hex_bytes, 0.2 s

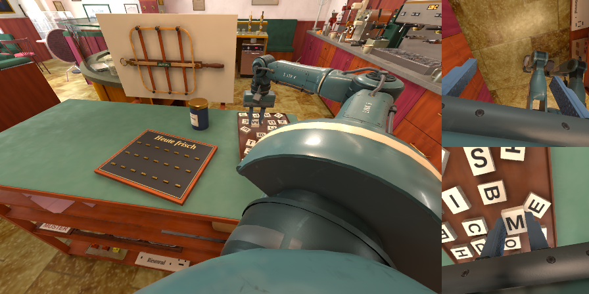R 140 355 586, 0 100 0, -100 0 6, 30. L -430 220 -211, 0 100 0, 57 0 82, 110. Base. Head -55 40. Camera 411, 0 64 77, 100 0 0

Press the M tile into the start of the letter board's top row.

91A95D7C0805806B2AD0A800800800800800800000800800800800800
